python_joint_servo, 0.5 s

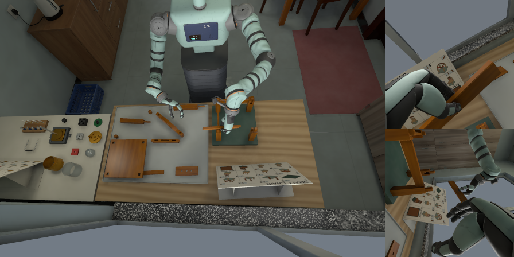R joints 25 18 0 111 76 -71 -45, 544 -139 1030, 72 20 -66, 16 88 44, 52, tips 13 7 104, 18 72 105, 3 72 105. L joints 83 37 -48 65 93 -95 84, 648 108 1110, -13 -30 -94, -97 -14 18, 5, tips 12 -27 104, 17 -45 106, 4 -46 105. Torso joints 293. Base. Camera 1009 85 2007, -37 -12 -92, -4 99 -12
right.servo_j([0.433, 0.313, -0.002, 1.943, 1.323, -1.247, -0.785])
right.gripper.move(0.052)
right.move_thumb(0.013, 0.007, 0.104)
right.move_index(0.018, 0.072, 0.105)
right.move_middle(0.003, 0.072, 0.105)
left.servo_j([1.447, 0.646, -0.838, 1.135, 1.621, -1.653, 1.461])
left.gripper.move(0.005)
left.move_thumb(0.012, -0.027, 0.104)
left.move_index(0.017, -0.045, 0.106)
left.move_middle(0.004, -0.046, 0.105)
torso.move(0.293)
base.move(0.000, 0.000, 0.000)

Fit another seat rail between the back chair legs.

right.servo_j([0.433, 0.313, -0.001, 1.941, 1.324, -1.247, -0.786])
left.servo_j([1.216, 0.884, -0.888, 1.579, 1.384, -1.595, 1.375])
left.gripper.move(0.000)
left.move_thumb(0.014, -0.039, 0.101)
left.move_index(0.016, -0.035, 0.102)
left.move_middle(0.003, -0.042, 0.103)
